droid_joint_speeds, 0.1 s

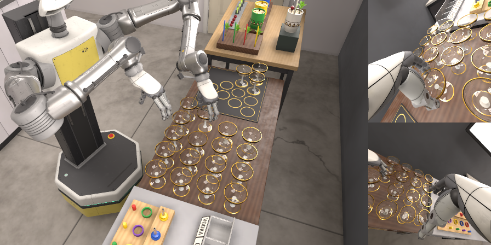R joints 97 46 -60 106 -108 97 -103, 562 -22 324, 0 0 -100, 100 0 0, 104, tips 9 -10 133, 25 112 135, 7 113 135, -11 113 131. L joints 96 74 -110 122 51 -36 68, 639 223 145, 1 0 -100, -91 41 -1, 79, tips 11 -4 134, 26 -99 135, 7 -100 135, -11 -45 63. Torso joints 588. Base. Camera 1093 -597 1043, -40 57 -72, 82 57 0

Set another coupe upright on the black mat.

[-0.01, 0.01, 0.00, 0.00, 0.00, -0.01, -0.01, 0.00, 0.000, 0.000, 0.000, 0.000, 0.000, 0.000, 0.000, 0.000, 0.000, 0.000, 0.000, 0.000, 0.01, 0.48, -0.13, 0.04, 0.30, 0.23, -0.61, 0.38, 0.000, 0.000, 0.000, 0.000, 0.000, 0.000, 0.000, 0.000, 0.000, 0.000, 0.000, 0.000, 0.000, 0.000, 0.000, 0.00]
